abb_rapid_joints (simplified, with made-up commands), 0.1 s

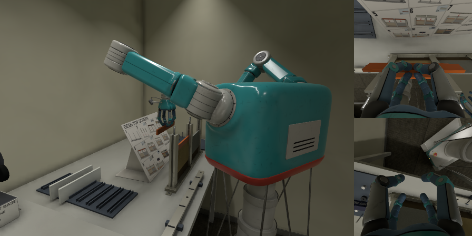R joints 125 44 -138 121 -69 34 152, 382 -197 148, 0 0 -100, -16 99 0, 49, tips 0 -31 123, 32 0 123, 0 31 123, -31 0 123. L joints 109 65 -97 117 -71 75 61, 403 207 261, 0 1 -100, 99 -12 -1, 9, tips 0 11 121, 12 0 121, 0 -11 121, -11 0 121. Torso joints 399. Base. Camera -404 637 477, 84 -51 -19, -51 -86 3
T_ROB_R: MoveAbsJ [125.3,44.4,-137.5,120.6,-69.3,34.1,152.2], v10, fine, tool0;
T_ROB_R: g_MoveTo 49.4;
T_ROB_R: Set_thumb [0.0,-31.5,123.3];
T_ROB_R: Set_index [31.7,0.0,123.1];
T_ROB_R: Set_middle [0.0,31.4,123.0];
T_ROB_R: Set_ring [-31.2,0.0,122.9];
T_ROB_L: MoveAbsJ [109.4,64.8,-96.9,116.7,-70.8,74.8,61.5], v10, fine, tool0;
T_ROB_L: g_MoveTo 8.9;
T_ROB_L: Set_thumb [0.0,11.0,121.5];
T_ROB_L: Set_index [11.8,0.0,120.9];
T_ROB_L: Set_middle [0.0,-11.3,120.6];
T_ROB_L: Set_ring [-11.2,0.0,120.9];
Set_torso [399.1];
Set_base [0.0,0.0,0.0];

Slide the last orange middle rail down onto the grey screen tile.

T_ROB_R: MoveAbsJ [125.3,44.5,-137.5,120.7,-69.3,34.2,152.2], v10, fine, tool0;
T_ROB_R: Set_thumb [0.0,-31.8,123.2];
T_ROB_R: Set_index [31.8,0.0,123.1];
T_ROB_R: Set_middle [0.0,31.5,122.9];
T_ROB_R: Set_ring [-31.3,0.0,122.8];
T_ROB_L: MoveAbsJ [112.4,56.4,-95.8,109.7,-67.3,75.7,63.0], v400, fine, tool0;
T_ROB_L: g_MoveTo 0.0;
T_ROB_L: Set_thumb [0.0,-3.7,112.6];
T_ROB_L: Set_index [-10.2,0.0,105.9];
T_ROB_L: Set_middle [0.0,8.7,107.6];
T_ROB_L: Set_ring [8.8,0.0,107.9];
